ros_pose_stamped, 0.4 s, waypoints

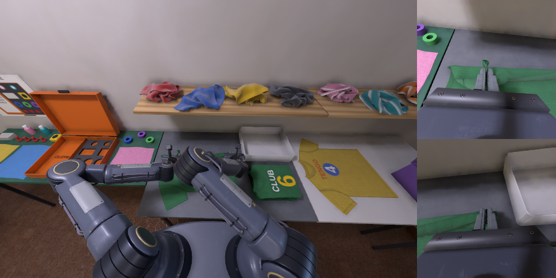R 570 -143 67, 82 -1 -58, -2 -100 -1, 5. L 525 180 104, 80 -2 -60, -2 -100 0, 5. Base. Head 0 48. Camera 52 2 775, 67 0 -74, 0 -100 0
right_pose: {position: {x: 0.5698, y: -0.1433, z: 0.0666}, orientation: {x: 0.887, y: -0.010, z: 0.461, w: 0.001}}
right_gripper: {position: 0.0047}
left_pose: {position: {x: 0.5252, y: 0.1797, z: 0.1036}, orientation: {x: 0.894, y: -0.008, z: 0.447, w: 0.004}}
left_gripper: {position: 0.0051}
base: {forward: 0.0000, left: 0.0000, turn_left: 0.000}
head: {pan: 0.002, tilt: 0.837}

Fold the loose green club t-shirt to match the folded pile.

right_pose: {position: {x: 0.5854, y: -0.1433, z: 0.0770}, orientation: {x: 0.891, y: -0.010, z: 0.454, w: 0.001}}
right_gripper: {position: 0.0066}
left_pose: {position: {x: 0.5491, y: 0.1799, z: 0.1225}, orientation: {x: 0.899, y: -0.008, z: 0.437, w: 0.006}}
left_gripper: {position: 0.0068}
base: {forward: 0.0000, left: 0.0001, turn_left: 0.000}
head: {pan: 0.005, tilt: 0.836}
